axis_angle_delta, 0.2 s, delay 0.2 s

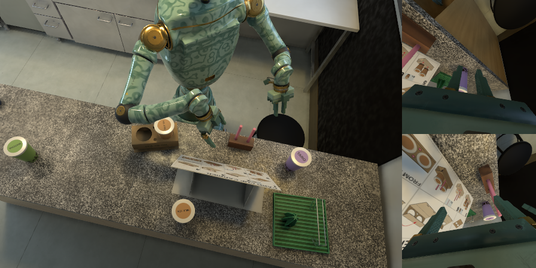R 466 -157 1067, 43 31 -85, -59 81 -1, 110. L 491 179 1013, 49 -7 -87, 13 99 -1, 30. Base. Camera 816 -503 2052, -35 26 -90, 50 87 5

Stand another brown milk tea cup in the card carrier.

right position: 3.4 -5.5 6.6; rotation: 0.73 0.26 0.63 0.9
left position: 0.1 -7.2 3.5; rotation: 0.06 0.21 -0.98 13.8
